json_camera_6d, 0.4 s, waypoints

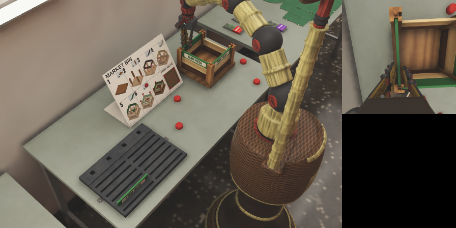R 89 -383 2141, 1 67 74, 78 46 -43, 20. Base. Camera 2306, 0 -67 -75
{"arm": {"position": [0.089, -0.383, 2.141], "rotation": [0.631, -0.580, 0.515, 0.775, 0.464, -0.428], "gripper": 0.020}, "base": [0.000, 0.000, 0.000]}

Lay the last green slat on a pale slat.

{"arm": {"position": [0.087, -0.408, 2.103], "rotation": [0.631, -0.580, 0.515, 0.775, 0.464, -0.428], "gripper": 0.020}, "base": [0.000, 0.000, 0.000]}
